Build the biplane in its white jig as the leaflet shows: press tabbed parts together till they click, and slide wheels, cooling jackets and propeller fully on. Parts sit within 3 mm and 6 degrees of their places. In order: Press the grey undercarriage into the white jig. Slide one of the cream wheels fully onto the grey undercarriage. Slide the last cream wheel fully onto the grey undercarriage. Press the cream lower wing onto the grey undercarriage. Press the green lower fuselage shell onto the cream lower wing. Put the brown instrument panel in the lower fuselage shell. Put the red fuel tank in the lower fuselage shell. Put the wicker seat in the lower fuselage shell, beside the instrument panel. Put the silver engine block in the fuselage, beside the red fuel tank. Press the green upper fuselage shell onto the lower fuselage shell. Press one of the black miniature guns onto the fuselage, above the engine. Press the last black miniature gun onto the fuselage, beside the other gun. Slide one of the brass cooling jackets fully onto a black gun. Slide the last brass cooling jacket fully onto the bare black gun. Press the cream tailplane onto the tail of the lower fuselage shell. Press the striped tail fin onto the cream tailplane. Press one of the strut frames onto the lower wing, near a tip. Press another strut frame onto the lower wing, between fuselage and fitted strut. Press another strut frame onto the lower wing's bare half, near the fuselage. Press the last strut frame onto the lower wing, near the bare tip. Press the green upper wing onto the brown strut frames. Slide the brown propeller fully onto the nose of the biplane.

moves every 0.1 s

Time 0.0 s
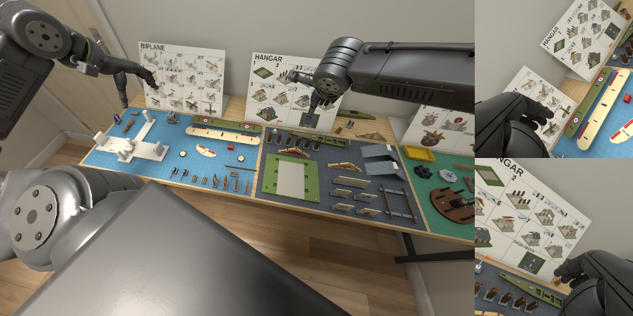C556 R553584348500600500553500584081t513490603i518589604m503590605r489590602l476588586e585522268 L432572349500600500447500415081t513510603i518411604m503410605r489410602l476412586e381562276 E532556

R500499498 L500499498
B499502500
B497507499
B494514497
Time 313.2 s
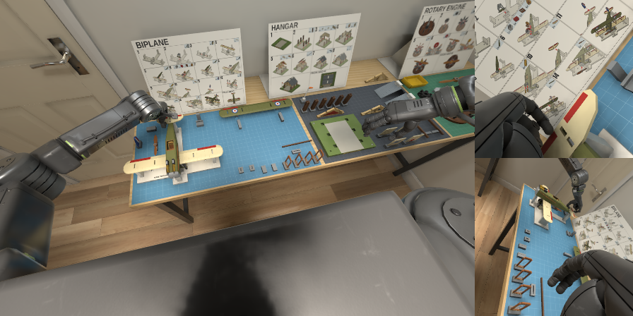C561 R594594318500600500405500530050t513508604i520570605m505570605r492534555l482533550e624538242 L426633364487599500509501400018t513482591i514441592m506463557r492465550l482466546e395577276 E488562

hold
hold
hold
hold
hold
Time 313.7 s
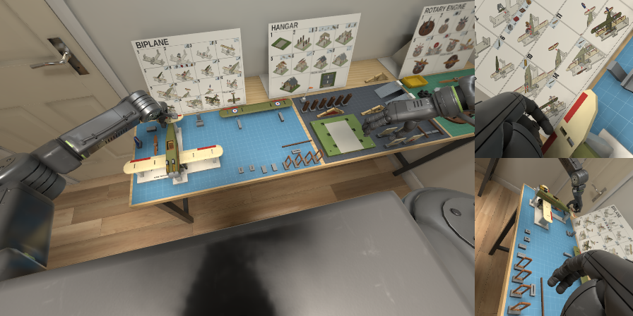C561 R594594318500600500405500530050t513508604i520570605m505570605r492534555l482533550e624538242 L426633364487599500509501400018t513482591i514441592m506463557r492465550l482466546e395577276 E488562

hold
hold
hold
hold
hold
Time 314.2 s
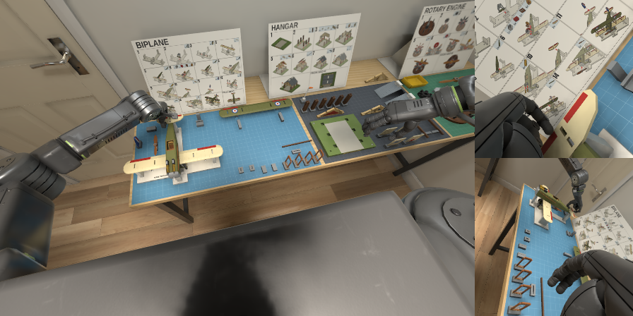C561 R594594318500600500405500530050t513508604i520570605m505570605r492534555l482533550e624538242 L426633364487599500509501400018t513482591i514441592m506463557r492465550l482466546e395577276 E488562

hold
hold
hold
hold
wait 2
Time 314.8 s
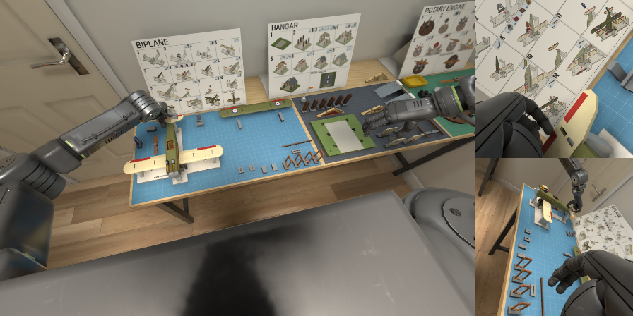C561 R594594318500600500405500530050t513508604i520570605m505570605r492534555l482533550e624538242 L426633364487599500509501400018t513482591i514441592m506463557r492465550l482466546e395577276 E488562

hold
hold
hold
hold
hold
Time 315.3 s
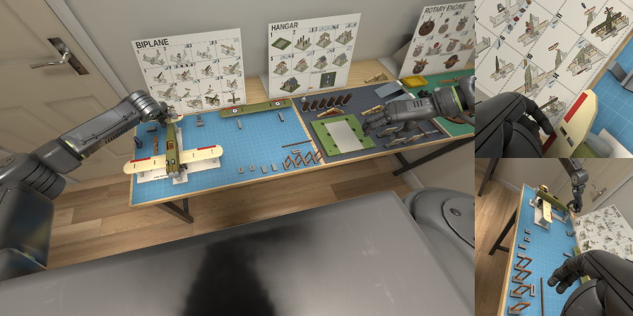C561 R594594318500600500405500530050t513508604i520570605m505570605r492534555l482533550e624538242 L426633364487599500509501400018t513482591i514441592m506463557r492465550l482466546e395577276 E488562

hold
hold
L499501499
hold
hold
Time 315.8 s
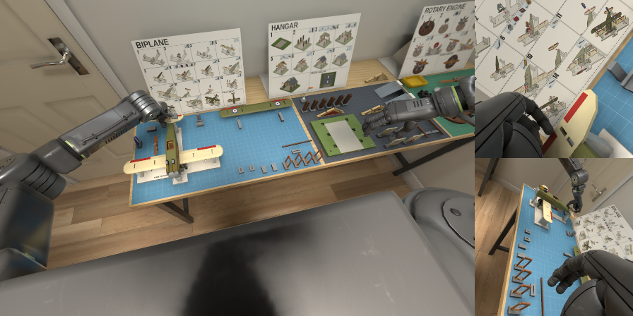C561 R594594318500600500405500530050t513508604i520570605m505570605r492534555l482533550e624538242 L425633364487599500509501400018t513482591i514441592m506463557r492465550l482466546e395577276 E488562

hold
hold
Li500505498
Li500504499
Lt500499500i500501500
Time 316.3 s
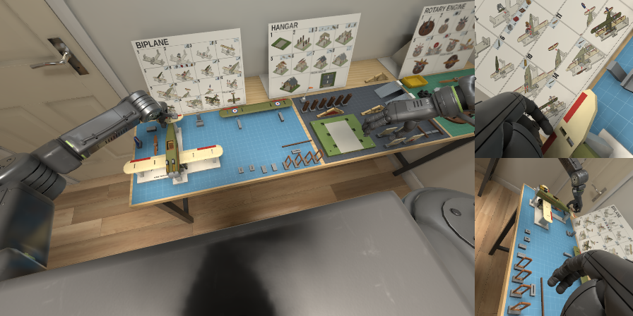C561 R594594318500600500405500530050t513508604i520570605m505570605r492534555l482533550e624538242 L425633364487599500509501400018t513482591i514441592m506463557r492465550l482466546e395577276 E488562

Lt500501500i500499500
Lt500502500i500498500
Lt500503500i500497500
Lt500503500i500497500
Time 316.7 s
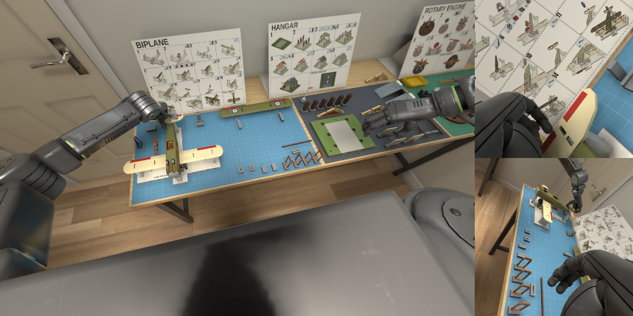C561 R594594318500600500405500530050t513508604i520570605m505570605r492534555l482533550e624538242 L425634364487599500509501400022t513485591i514438592m506463557r492465550l482466546e395577276 E488562

Lt498506500i499493500m500500501r500500501l500500501
Lt499505500i499493500m500500503r500501503l500501502
Lm500501504r500502503
Lt501501500m500500504r500501503l500501502
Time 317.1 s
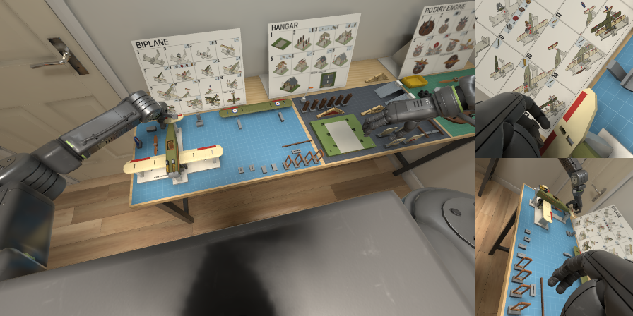C561 R594594318500600500405500530050t513508604i520570605m505570605r492534555l482533550e624538242 L425634364487599500509501400030t512490591i513432592m506463559r492466553l482467547e395577276 E488562

L499498499l500501502
L499495499r500500502l500500501
L499490499l500500501
L499485499
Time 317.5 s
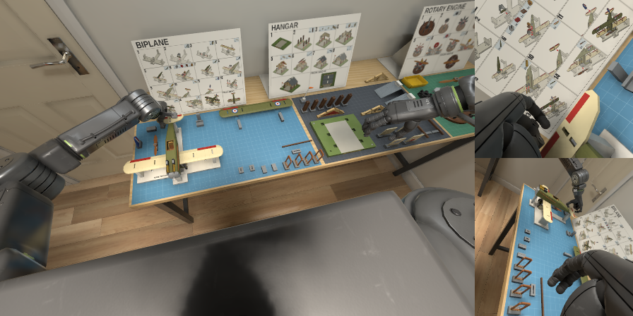C561 R594594318500600500405500530050t513508604i520570605m505570605r492534555l482533550e624538242 L425632364487599500509501400031t513490591i513431592m506463562r492466555l482467549e395576276 E488562

L500481499
L499482499
L500486499
L500491499
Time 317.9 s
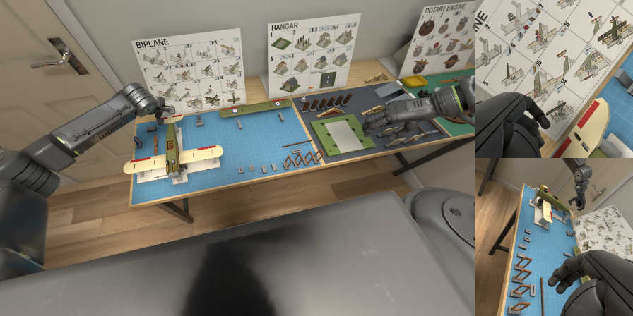C561 R594594318500600500405500530050t513508604i520570605m505570605r492534555l482533550e624538242 L425627364487599500509501400031t513490591i513431592m506463562r492466555l482467550e394574276 E488562

hold
hold
L499499499
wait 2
Lt500501501i500499502m499501502
Lt501504508i501494509m499499514
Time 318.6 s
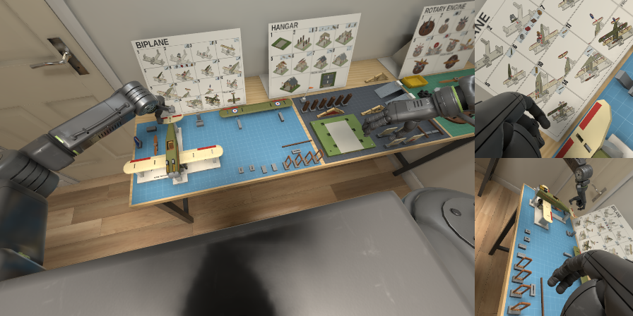C561 R594594318500600500405500530050t513508604i520570605m505570605r492534555l482533550e624538242 L425626364487599500509501400031t513491592i513430593m505464563r492466555l482467550e393574276 E488562

Lt503511512i502486512m499488531
Lt500517510i505483509m500462539
Lt499515504m501450527
Lt499508501i502496500m501465511
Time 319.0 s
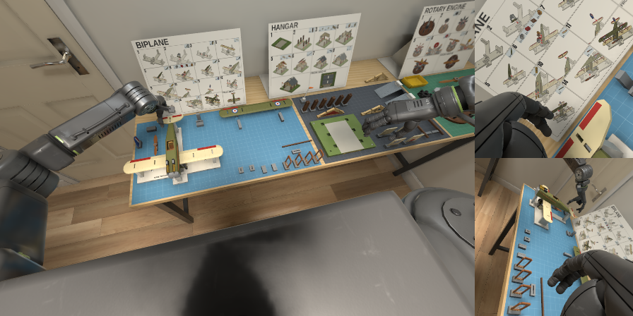C561 R594594318500600500405500530050t513508604i520570605m505570605r492534555l482533550e624538242 L425626364487599500509501400073t514506603i517411604m505431605r492466555l482467550e393574276 E488562

Lt499504500i503499500m501480501
hold
hold
Lt500496501i501501500m500500499
Lt500489501i500507501m500507500
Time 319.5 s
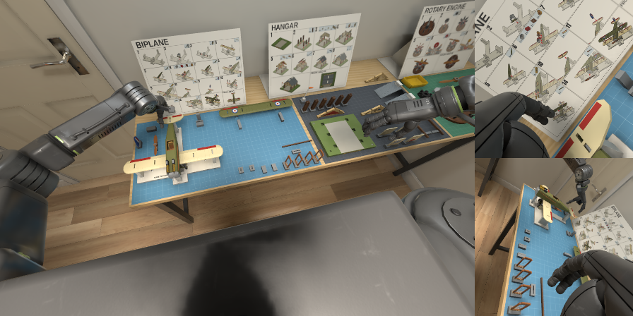C561 R594594318500600500405500530050t513508604i520570605m505570605r492534555l482533550e624538242 L425626364487599500509501400081t513510604i520411604m506411605r492466555l482467550e393574276 E488562

Lt500488501i500513501m500512500
Lt500488500i500513500m500512500
Lt500489500i500511500m500512500
Lt500495500i500504500m500505500
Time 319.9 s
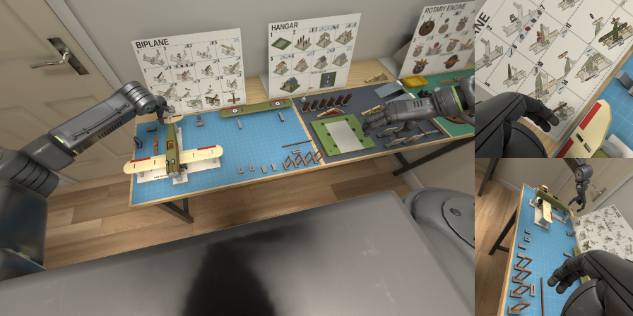C561 R594594318500600500405500530050t513508604i520570605m505570605r492534555l482533550e624538242 L425626364487599500509501400056t513494605i520427605m506425605r492466555l482467550e393574276 E488562

Lt500496500i500505500m500505500
Lt500494500i500502500m500502500
Lt499500500i500501500m500501500
Lt500496500i500502500m500502500
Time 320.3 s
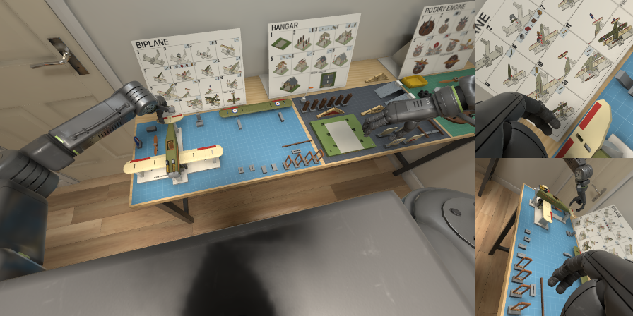C561 R594594318500600500405500530050t513508604i520570605m505570605r492534555l482533550e624538242 L425626364487599500509501400046t513489605i520431605m505430605r492466555l482467550e393574276 E488562

Lt500501500i500501500
L500500497499502499500
L500500495499506498500
L501501490499513496500
L501502485499521494500e484494486
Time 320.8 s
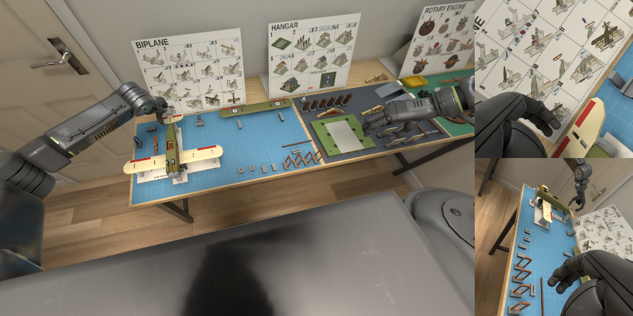C561 R594594318500600500405500530050t513508604i520570605m505570605r492534555l482533550e624538242 L426626362489599500501500400046t513490605i520431605m505431605r492466555l482467550e392574275 E488562

L502503481498528492500
L503503479497532491500
L502504482498527492500
L502506488499519494500
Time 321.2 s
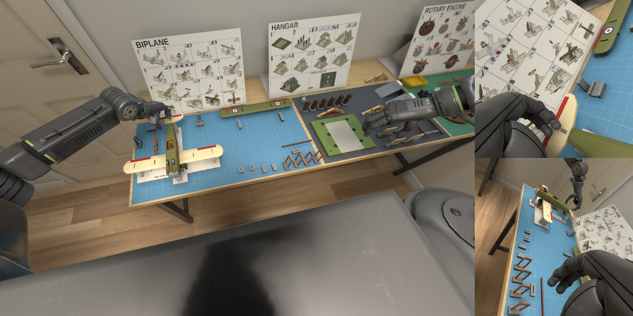C561 R594593318500600500405500530050t513508604i520570605m505570605r492534555l482533550e624538242 L427628357497600499470499405046t513490605i520431605m505431605r492466555l482467550e387571270 E488562

L500506493
L500505497
L499504498
L499504498
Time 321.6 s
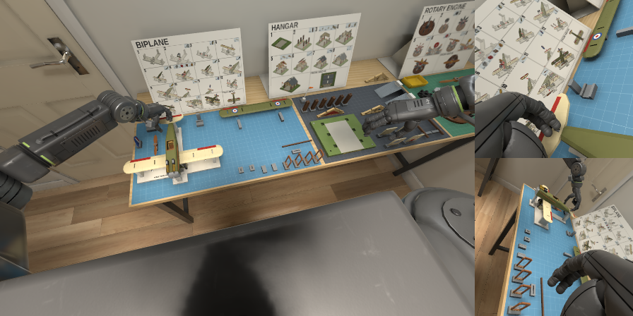C561 R594593318500600500405500530050t513508604i520570605m505570605r492534555l482533550e624538242 L428629356500600500465499406046t513490605i520431605m505431605r492466555l482467550e386572269 E488562

L499505498
L499506498
L499508499
L499509499
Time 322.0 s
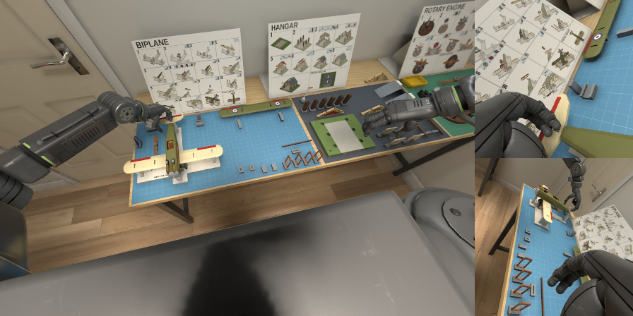C561 R594593319500600500405500530050t513508604i520570605m505570605r492534555l482533550e624538242 L427629356500600500465500406046t513490605i520432605m505431605r492466555l482467550e386572269 E488562

L499510498
L499511498
L499511498m500499501
hold
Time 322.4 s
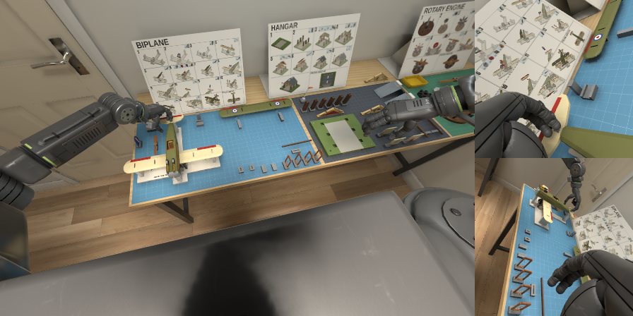C561 R594594319500600500405500530050t513508604i520570605m505570605r492534555l482533550e624538243 L427630357500600501465501407045t513490605i520432605m505432605r492466555l482467550e386573269 E488562

L499506498
L499501498i500498501
L499497500498498501500m500498502
L498493502498494500500
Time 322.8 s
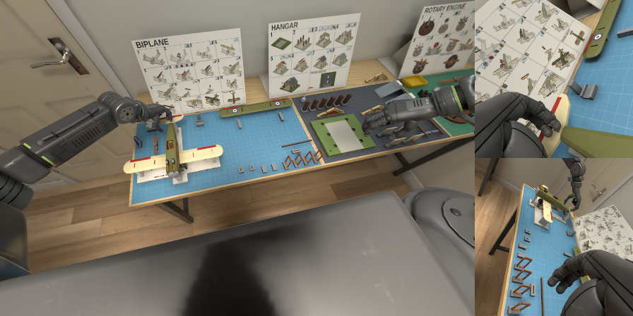C561 R594593319500600500405500530050t513508604i520570605m505570605r492534555l482533550e624538242 L428629356500600500465500406046t513490605i520431606m505432606r492466555l482467550e386572269 E488562

L498492508499485500500
L498493513499475500500m500499500
L498495517500468501500i500501500m500501499
L498497518500466501500
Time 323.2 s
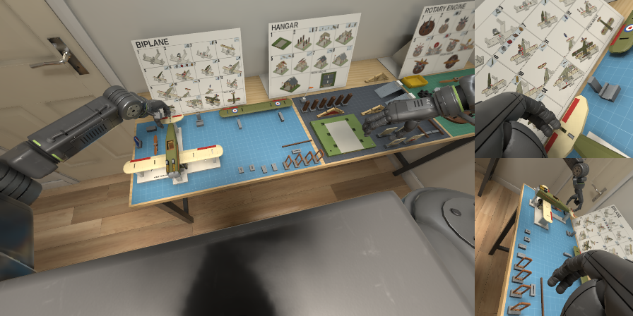C561 R594593318500600500405500530050t513508604i520570605m505570605r492534555l482533550e624538242 L427627361500600499491499400046t513490605i520431606m505431606r492466555l482467550e388573271 E488562

L498501515501473500500
L498506509501483500500e511504510
L498510503
L499512500
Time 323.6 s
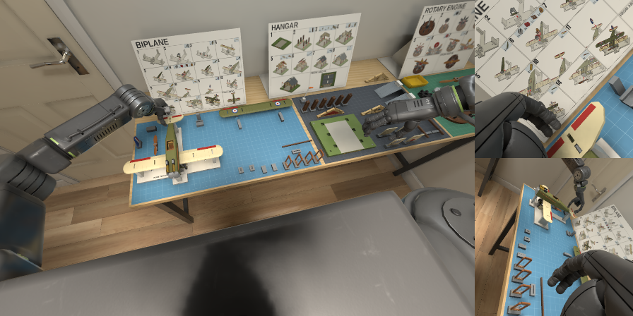C561 R594594318500600500405500530050t513508604i520570605m505570605r492534555l482533550e624538241 L426630364500600499510499401046t513490605i520431606m505431606r492466555l482467550e392575274 E488562

L499511499
hold
hold
hold
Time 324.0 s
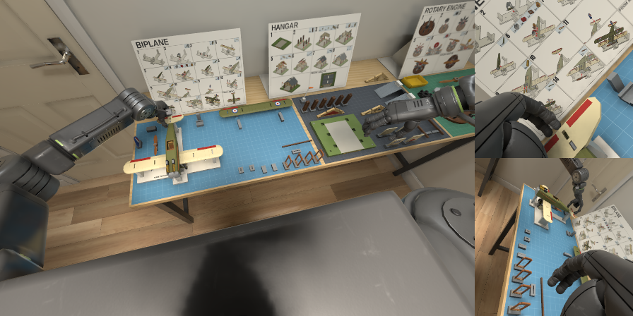C561 R594594318500600500405500530050t513508604i520570605m505570605r492534555l482533550e624538242 L426632364500600499511499401046t513490605i520431606m505431606r492466555l482467550e393576275 E488562

hold
Lt500499500m500501500
Lt500495500i500505500m500505500
hold
Lt500495500i500505500m500505500
Lt500496500i500507500m500505500
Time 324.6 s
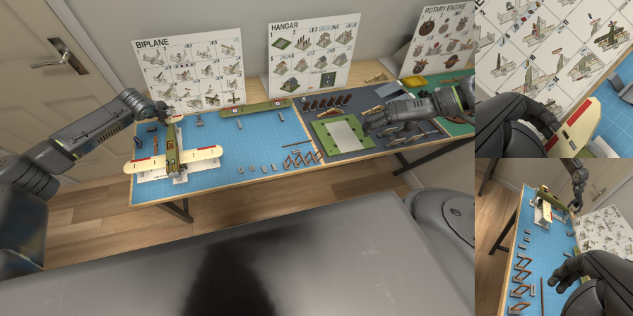C561 R594594318500600500405500530050t513508604i520570605m505570605r492534555l482533550e624538242 L426632364500600500511499401037t513485605i520436606m505436606r492466555l482467550e393576275 E488562

Lt500496500i500507500m500506500
Lt500495500i500502500m500506500
Lt500498500i500504499m500501500
Lt500493498i500507498m500502498r500500499
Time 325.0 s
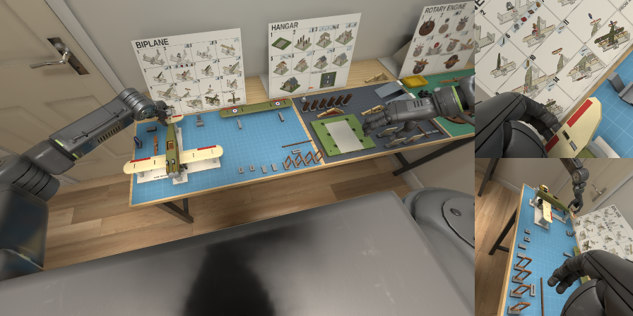C561 R594594318500600500405500530050t513508604i520570605m505570605r492534555l482533550e624538241 L426632364500600500511500401032t513484605i520438606m505440606r492466555l482467550e393576275 E488562

Lt501489498i499509498m500505498r500500497l501500498
Lt501487497i499509498m500506498
L500499498
Li499509498r500500498l501500498
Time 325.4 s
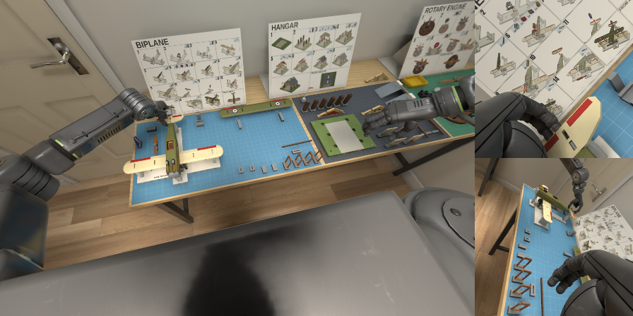C561 R594594318500600500405500530050t513508604i520570605m505570605r492534555l482533550e624538241 L427632364500600499511499401030t513482604i520439606m505440605r492466553l482467548e393576275 E488562

Lt501489498r500500498
L500498498r500500498l500500498
L500497498
Lr500500498l500500498
hold
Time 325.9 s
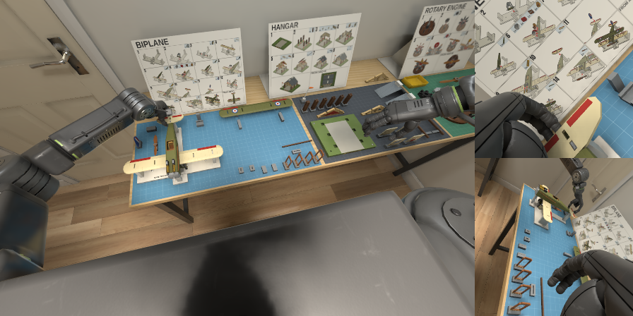C561 R594594318500600500405500530050t513508604i520570605m505570605r492534555l482533550e624538241 L427632364500600499511499401031t513482604i520439606m505440605r492467550l482467545e393576274 E488562

hold
Lr500499498l500499499
hold
hold
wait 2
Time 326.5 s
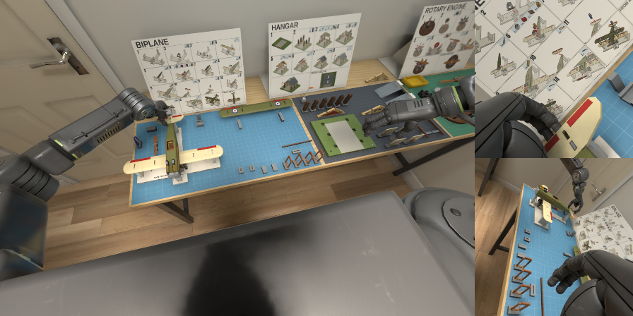C562 R594594318500600500405500530050t513508604i520570605m505570605r492534555l482533550e624538241 L427632364500600499511499401031t513482604i520439606m505440605r492466548l482466543e393576274 E488562

hold
hold
hold
hold
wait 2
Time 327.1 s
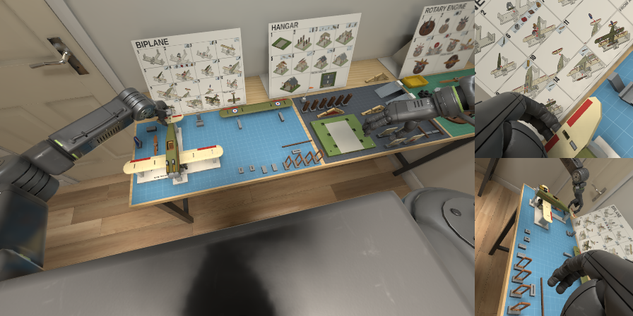C562 R594594318500600500405500530050t513508604i520570605m505570605r492534555l482533550e624538241 L427632364500600499511499401031t513482604i520439606m505440605r492466548l482466543e393576274 E488562

hold
hold
hold
hold
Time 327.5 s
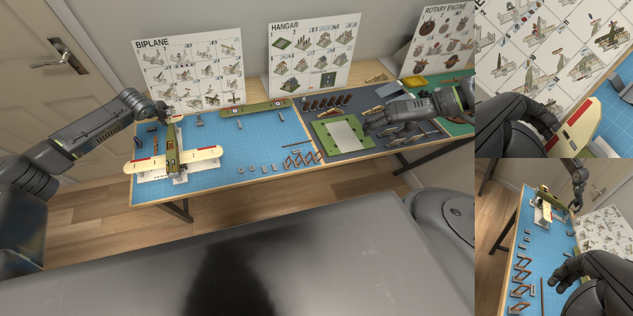C562 R594594318500600500405500530050t513508604i520570605m505570605r492534555l482533550e624538241 L427632364500600499511499401031t513482604i520439606m505440605r492466548l482466543e393576274 E488562

hold
hold
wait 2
Lt502489498r500499499l500499499
hold
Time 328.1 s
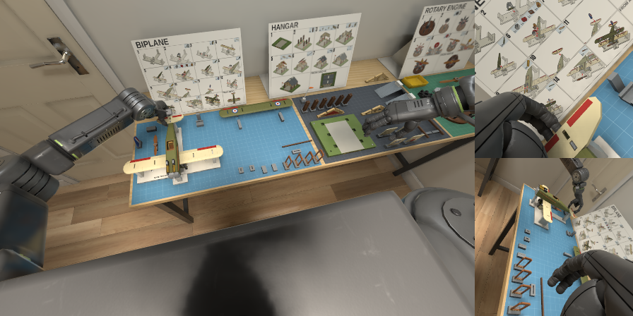C562 R594594318500600500405500530050t513508604i520570605m505570605r492534555l482533550e624538241 L427632364500600499511499401031t513482604i520439606m505440605r492466548l482466543e393576274 E488562

hold
hold
hold
hold
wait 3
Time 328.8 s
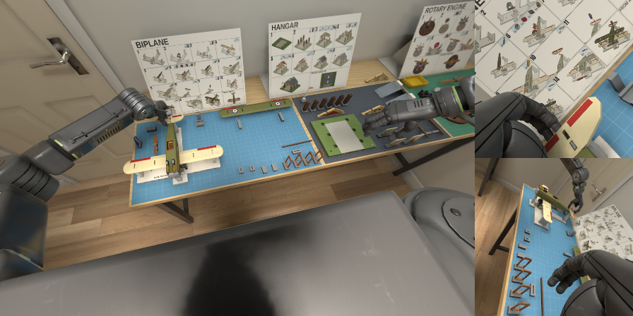C562 R594594318500600500405500530050t513508604i520570605m505570605r492534555l482533550e624538241 L427632364500600499511499401031t513483604i520439606m505440605r492465547l482465542e393576274 E488562

hold
hold
hold
hold
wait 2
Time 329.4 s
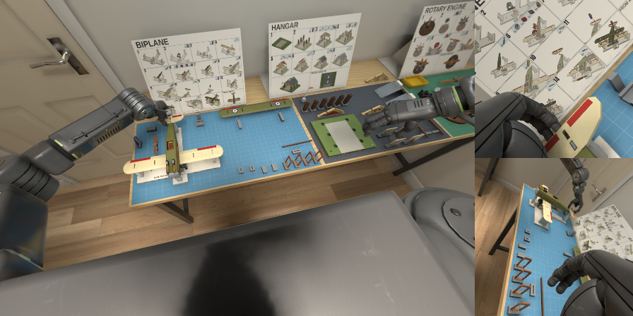C562 R594594318500600500405500530050t513508604i520570605m505570605r492534555l482533550e624538241 L427632364500600499511499401031t513483604i520439606m505440605r492465547l482465542e393576274 E488562

hold
hold
hold
hold
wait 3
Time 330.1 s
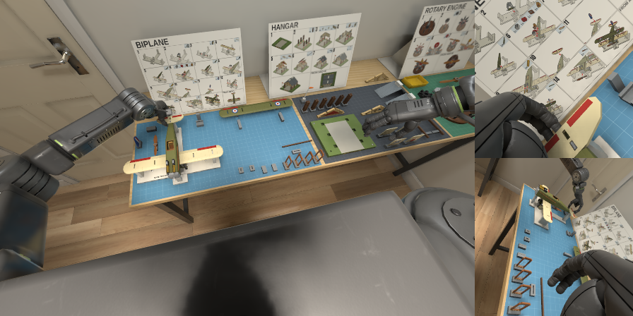C562 R594594318500600500405500530050t513508604i520570605m505570605r492534555l482533550e624538241 L427632364500600499511499401031t513483604i520439606m505440605r492465547l482465542e393576274 E488562

hold
hold
hold
hold
hold
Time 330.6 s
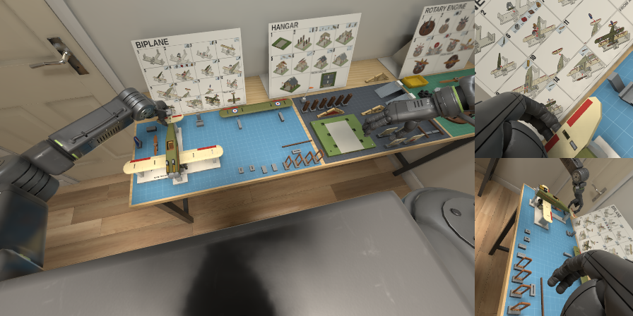C562 R594594318500600500405500530050t513508604i520570605m505570605r492534555l482533550e624538241 L427632364500600499511499401031t513483604i520439606m505440605r492465547l482465542e393576274 E488562

hold
hold
hold
hold
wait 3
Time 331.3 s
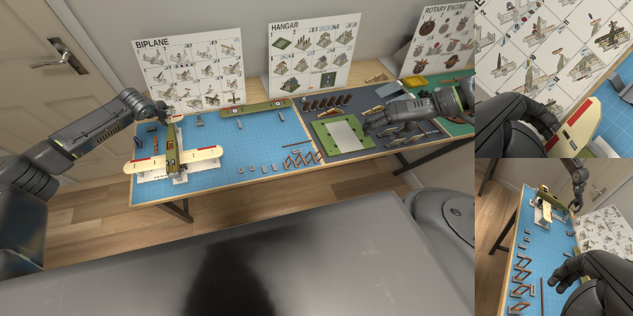C562 R594594318500600500405500530050t513508604i520570605m505570605r492534555l482533550e624538241 L427632364500600499511499401031t513483604i520439606m505440605r492465547l482465542e393576274 E488562

hold
hold
hold
hold
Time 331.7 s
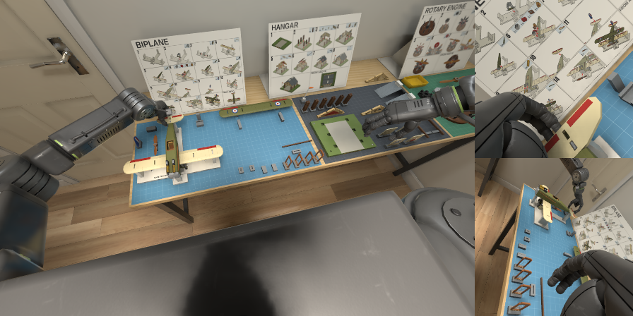C562 R594594318500600500405500530050t513508604i520570605m505570605r492534555l482533550e624538241 L427632364500600499511499401031t513483604i520439606m505440605r492465547l482465542e393576274 E488562

hold
hold
hold
hold
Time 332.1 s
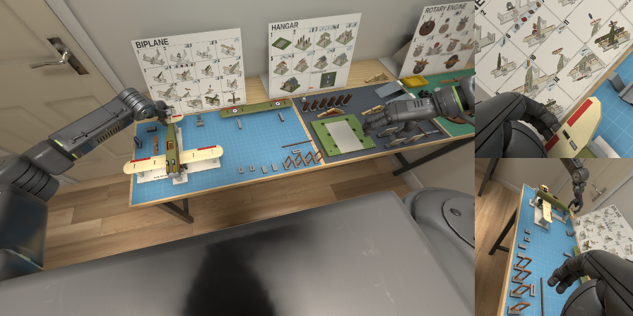C562 R594594318500600500405500530050t513508604i520570605m505570605r492534555l482533550e624538241 L427632364500600499511499401031t513483604i520439606m505440605r492465547l482465542e393576274 E488562

hold
hold
hold
hold
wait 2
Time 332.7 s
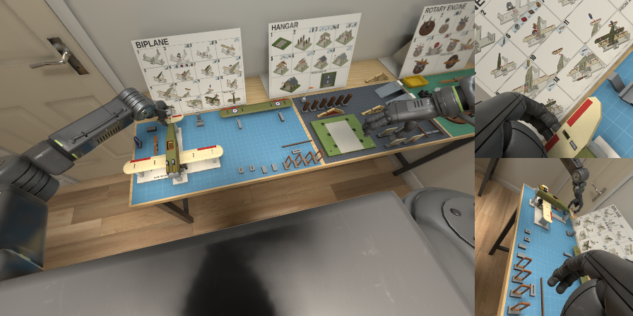C562 R594594318500600500405500530050t513508604i520570605m505570605r492534555l482533550e624538241 L427632364500600499511499401031t513483604i520439606m505440605r492465547l482465542e393576274 E488562

hold
hold
hold
hold
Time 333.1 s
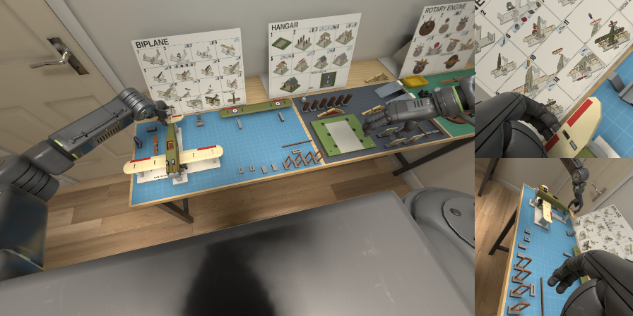C562 R594594318500600500405500530050t513508604i520570605m505570605r492534555l482533550e624538241 L427632364500600499511499401031t513483604i520439606m505440605r492465547l482465542e393576274 E488562

hold
hold
hold
hold
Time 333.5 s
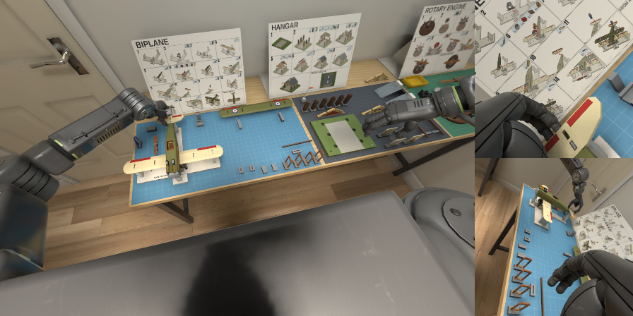C562 R594594318500600500405500530050t513508604i520570605m505570605r492534555l482533550e624538241 L427632364500600499511499401031t513483604i520439606m505440605r492465547l482465542e393576274 E488562

hold
hold
hold
hold
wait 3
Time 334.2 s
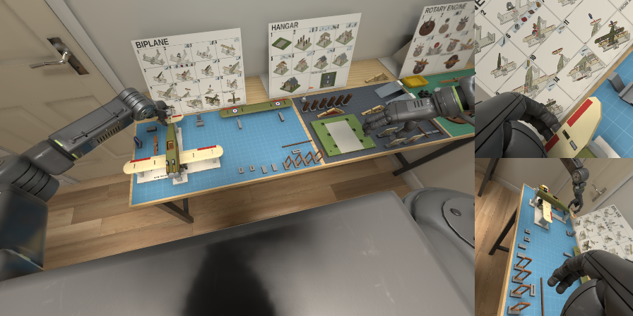C562 R594594318500600500405500530050t513508604i520570605m505570605r492534555l482533550e624538241 L427632364500600499511499401031t513483604i520439606m505440605r492465547l482465542e393576274 E488562

hold
hold
hold
hold
hold
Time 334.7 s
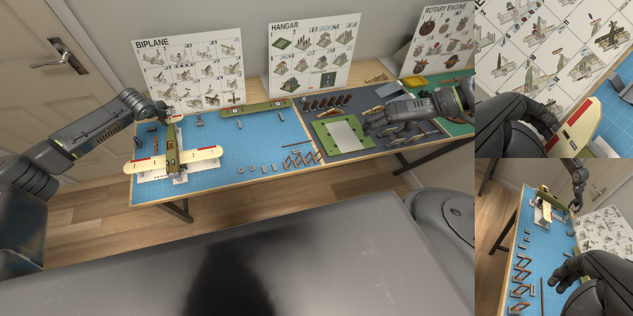C562 R594594318500600500405500530050t513508604i520570605m505570605r492534555l482533550e624538241 L427632364500600499511499401031t513483604i520439606m505440605r492465547l482465542e393576274 E488562

hold
hold
hold
hold
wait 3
